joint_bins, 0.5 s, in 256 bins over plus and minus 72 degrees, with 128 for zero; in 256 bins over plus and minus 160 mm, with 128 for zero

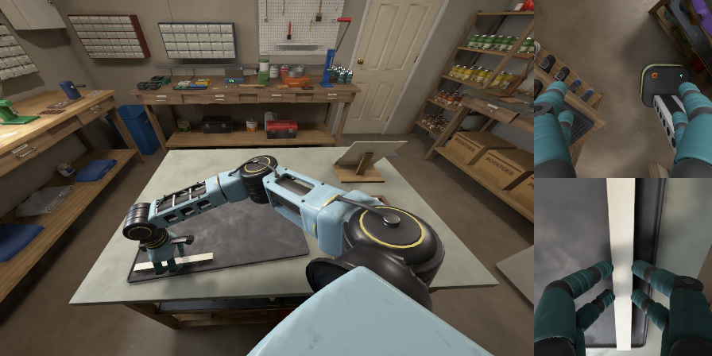R joints 75 17 -96 77 78 -78 -80, 496 -41 28, 0 0 -100, -78 62 0, 17, tips 19 -17 130, 19 16 130, -19 16 130, -19 -16 130. L joints 71 82 -46 108 -84 115 -64, 393 412 303, 0 0 -100, 0 -100 0, 112, tips 19 66 131, 19 -66 131, -19 -66 131, -19 66 131. Torso joints 725. Base. Head -47 42. Camera 111 -60 612, 50 -55 -67, -73 -68 0

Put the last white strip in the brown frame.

135 131 134 135 132 119 130 4 128 128 128 128 128 128 128 128 128 128 128 128 128 128 128 128 128 128 128 255 128 128 128 128 128 128 128 128 128 128 128 128 128 128 128 128 128 128
